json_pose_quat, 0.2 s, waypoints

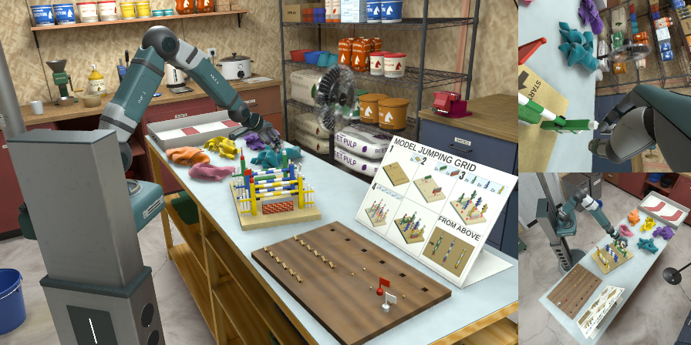R 586 -332 178, 9 -53 -84, 100 3 8, 6, tips 15 31 124, 15 62 125, 6 43 74. Base. Camera -860 -724 684, 88 29 -37, 28 -96 -7
{"arm": {"position": [0.586, -0.332, 0.178], "rotation": [0.227, 0.677, 0.681, -0.163], "gripper": 0.006, "thumb": [0.015, 0.031, 0.124], "index": [0.015, 0.062, 0.125], "middle": [0.006, 0.043, 0.074]}, "base": [0.000, 0.000, 0.000]}

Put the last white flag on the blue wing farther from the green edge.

{"arm": {"position": [0.584, -0.342, 0.178], "rotation": [0.225, 0.684, 0.674, -0.165], "gripper": 0.008, "middle": [0.007, 0.043, 0.072]}, "base": [0.000, 0.000, -0.001]}
